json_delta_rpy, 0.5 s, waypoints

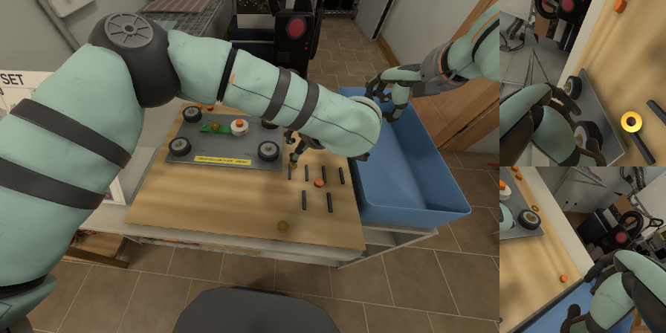R 549 -207 176, 1 1 -100, 94 34 1, 22, tips 13 16 90, 14 63 91, 5 37 62. L 511 -37 74, -6 38 -92, -99 -17 -1, 23, tips 14 -15 90, 14 -65 91, 5 -37 63. Base. Head 7 42. Camera 195 9 445, 56 10 -82, 12 -99 -3

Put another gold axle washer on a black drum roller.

{"right": {"position": {"x": -22.2, "y": -47.2, "z": 8.2}, "rotation": {"roll": -0.1, "pitch": 0.6, "yaw": 0.0}, "thumb": {"thumb_x": 0.0, "thumb_y": 0.3, "thumb_z": 0.0}, "index": {"index_x": 0.0, "index_y": 0.1, "index_z": 0.0}, "middle": {"middle_x": 0.0, "middle_y": 0.1, "middle_z": -0.4}}, "left": {"position": {"x": -3.4, "y": -42.2, "z": -22.2}, "rotation": {"roll": 4.7, "pitch": 0.2, "yaw": -0.3}, "thumb": {"thumb_x": 0.2, "thumb_y": -0.1, "thumb_z": 0.2}, "index": {"index_x": 0.0, "index_y": -0.2, "index_z": 0.0}, "middle": {"middle_x": 0.0, "middle_y": 0.0, "middle_z": -0.7}}}
